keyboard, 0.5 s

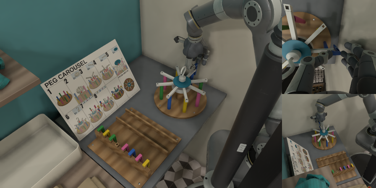R 230 708 882, 10 99 13, 63 -16 76, 25, tips 0 0 171, 30 56 178, 0 48 178, -30 56 178. Base. Camera 847, -3 71 70, 100 4 0

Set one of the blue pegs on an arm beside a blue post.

> d1 f7 x15
